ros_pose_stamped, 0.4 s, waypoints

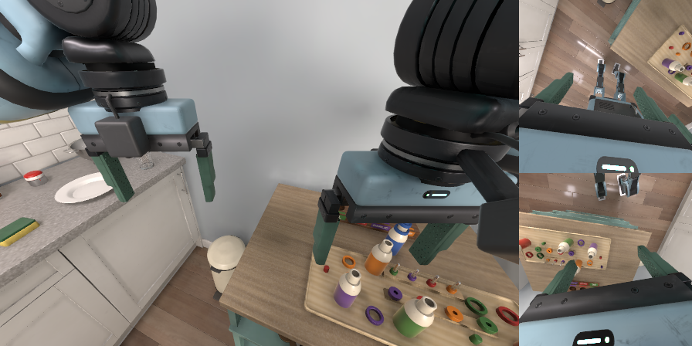R 268 -131 1242, 0 0 -100, 0 100 0, 110. L 341 132 1274, 0 0 -100, 0 -100 0, 110. Base. Head 0 33. Camera 139 1 1435, 84 0 -54, 0 -100 0
right_pose: {position: {x: 0.2682, y: -0.1313, z: 1.2420}, orientation: {x: 0.000, y: 1.000, z: 0.001, w: 0.001}}
right_gripper: {position: 0.1100}
left_pose: {position: {x: 0.3412, y: 0.1324, z: 1.2737}, orientation: {x: 1.000, y: 0.001, z: -0.001, w: 0.000}}
left_gripper: {position: 0.1100}
base: {forward: 0.0000, left: 0.0000, turn_left: 0.000}
head: {pan: 0.000, tilt: 0.570}

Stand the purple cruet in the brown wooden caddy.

right_pose: {position: {x: 0.2678, y: -0.1321, z: 1.2424}, orientation: {x: 0.000, y: 1.000, z: 0.001, w: 0.001}}
left_pose: {position: {x: 0.3406, y: 0.1318, z: 1.2740}, orientation: {x: 1.000, y: 0.001, z: 0.000, w: 0.000}}
base: {forward: 0.0177, left: 0.0496, turn_left: 0.030}
